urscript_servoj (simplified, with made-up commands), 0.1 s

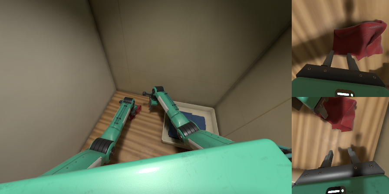R joints 31 2 -17 55 26 -80 -75, 657 -127 88, 2 28 -96, 100 -7 0, 50. L joints 29 -10 -19 47 0 -78 59, 613 44 37, 0 0 -100, 61 -79 0, 44. Torso joints 921. Base. Head -9 52. Camera 131 -12 905, 61 -9 -79, -15 -99 0
right: servoj([0.5344, 0.0427, -0.3010, 0.9674, 0.4612, -1.3929, -1.3139])
right: rq_move(139)
left: servoj([0.5040, -0.1792, -0.3242, 0.8228, 0.0055, -1.3534, 1.0221])
left: rq_move(153)
set_torso([0.921])
set_base([0.000, 0.000, 0.0000])
set_head([-0.1506, 0.9019])

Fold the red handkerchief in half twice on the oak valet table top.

right: servoj([0.5349, 0.0427, -0.3009, 0.9665, 0.4614, -1.3926, -1.3142])
left: servoj([0.5052, -0.1790, -0.3245, 0.8166, 0.0062, -1.3471, 1.0201])
set_base([0.000, 0.000, 0.0001])
set_head([-0.1488, 0.9048])
